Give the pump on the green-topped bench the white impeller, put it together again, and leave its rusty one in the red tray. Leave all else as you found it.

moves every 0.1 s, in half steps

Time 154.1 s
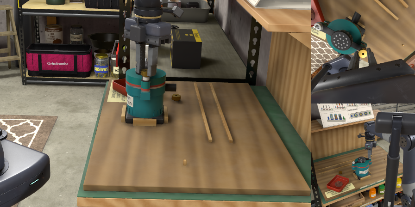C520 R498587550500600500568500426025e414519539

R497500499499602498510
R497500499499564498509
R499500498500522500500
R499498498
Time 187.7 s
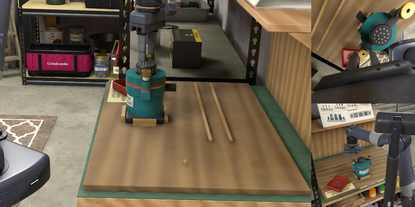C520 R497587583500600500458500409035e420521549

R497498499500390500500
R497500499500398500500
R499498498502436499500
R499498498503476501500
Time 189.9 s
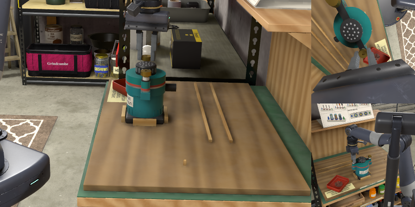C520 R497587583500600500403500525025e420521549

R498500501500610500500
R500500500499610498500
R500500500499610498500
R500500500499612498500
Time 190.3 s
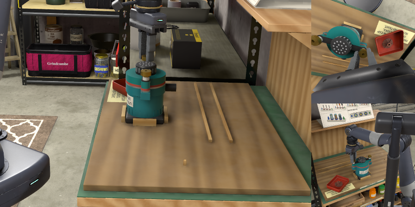C520 R497587583499600500453500588025e420522549

R500500500499610498500
R499500498499610498500
R499500498499610498500
R499500498499610498500
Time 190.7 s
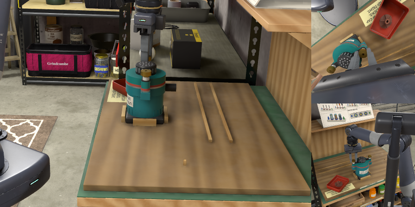C520 R497587583500600501533500594025e420521549

R499500498497610499500
R499500498497612499500
R499500498497610499500
R499500498499610498500
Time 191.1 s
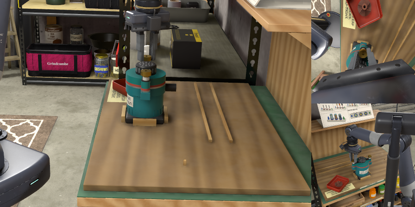C520 R497587583500600500592500539025e420521549

R499500498499610498500
R499500498500610500500
R499500498499612498500
R499500498499612498500
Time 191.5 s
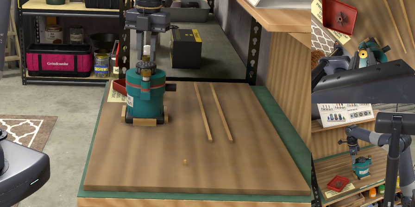C520 R497587583500600500591500458025e420521549

R499500498499602498510
R497500499499564498500
hold
R499498498500504500500
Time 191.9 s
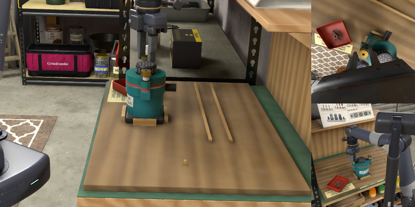C520 R497587583500600500560500420035e420521549

hold
hold
hold
R497498499500454500500
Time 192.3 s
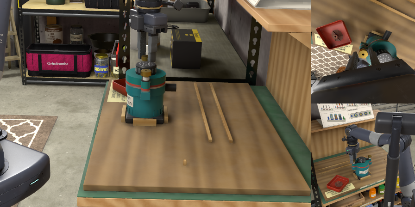C520 R497587583500600500560500420035e420521549

R497498499500408500500
R499498498500390500500
R499498498500388500500
R499498498501388502500
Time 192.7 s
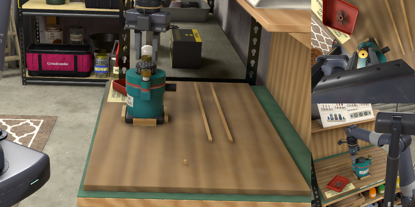C520 R497587583500600500596500472035e420521549

R496498497501390502500
R499500498503392501500
R499500498503390501500
R499500498500390500500
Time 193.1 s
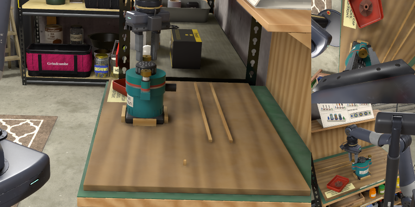C520 R497587583500600500579500561035e420521549

R497498499500390500500
R497498499501390502500
R499498498501390502500
R499498498500390500500
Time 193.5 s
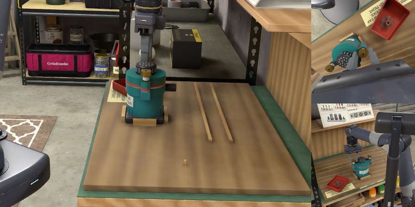C520 R497587583500600500508500600035e420521549

R499498498500390500500
R497498499501390502500
R499500498501392502500
R499500498502390499500
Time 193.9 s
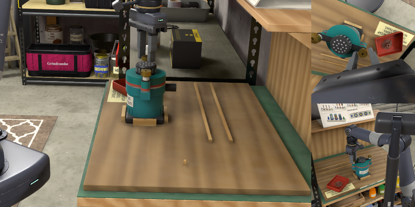C520 R497587583500600500441500580035e420521549

R499498498502388499500
R497498499501390502500
R497498499501390502500
R499498498500388500500
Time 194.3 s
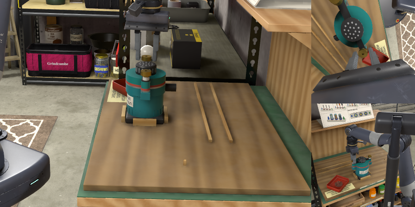C520 R497587583500600500401500510035e420521549

R499498498500390500500
R497500499500390500500
R499500498500390500500
R499498498503390501500
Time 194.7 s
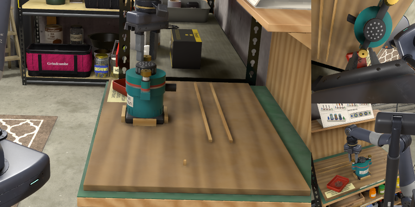C520 R497587583500600500432500426035e420521549

R499498498501390502500
R499498498500390500500
R497498499500396500500
R497498499502436499500
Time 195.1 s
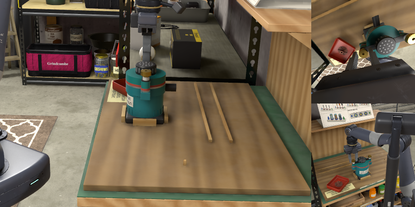C520 R497587583500600500498500400035e420521549

R499498498502478499500
R498498496500496500500
R499500498500500500483
hold
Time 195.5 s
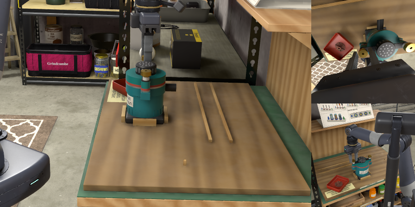C520 R497587583500600500517500401029e420521549

hold
hold
hold
hold
R497498499500546500490
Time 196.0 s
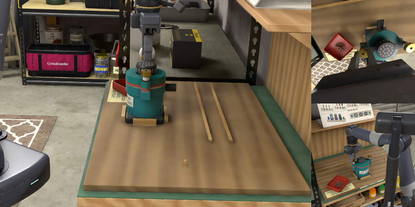C520 R497587583500600500513500401025e420521549

R497498499500592500500
R497500499500610500500
R497500499500610500500
R497500499500610500500
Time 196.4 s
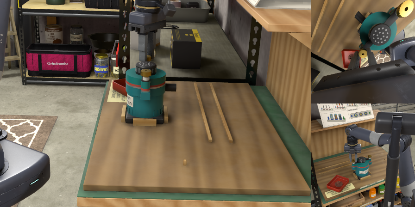C520 R497587583500600500437500422025e420521549

R497500499499612498500
R497500499497610499500
R497500499500610500500
R498500501500610500500
